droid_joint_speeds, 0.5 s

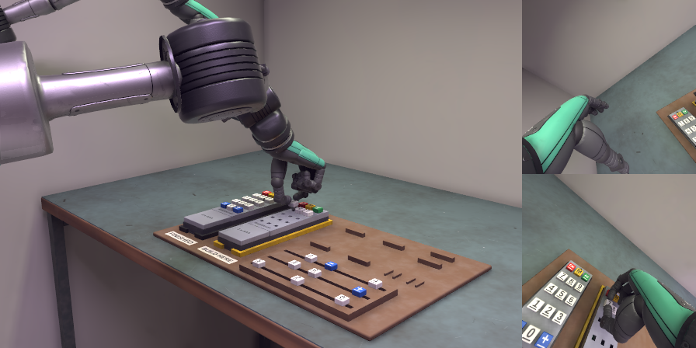R joints 111 26 -113 73 70 -52 62, 696 -115 44, 0 1 -100, 100 -4 0, 3, tips 17 33 107, 19 57 108, 7 44 64, -10 42 57, -22 41 52. L joints 116 24 -80 61 71 -80 37, 701 126 280, 0 0 -100, -100 0 0, 96, tips 15 12 123, 21 -106 124, 4 -106 125, -13 -107 122, -28 -104 102. Torso joints 179. Base. Camera -55 -800 378, 67 69 -26, 71 -70 -1

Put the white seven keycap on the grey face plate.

[-0.01, 0.00, 0.00, 0.00, -0.01, 0.01, 0.01, 1.00, 0.000, -0.003, 0.001, -0.001, 0.003, 0.002, 0.000, 0.000, 0.000, 0.000, 0.000, 0.000, 0.000, 0.000, 0.000, 0.00, 0.00, 0.00, 0.00, 0.00, 0.00, 0.00, 0.00, 0.000, 0.000, 0.000, 0.000, 0.000, 0.000, 0.000, 0.000, 0.000, 0.000, 0.000, 0.000, 0.000, 0.000, 0.000, 0.000, 0.000, 0.000, 0.000]
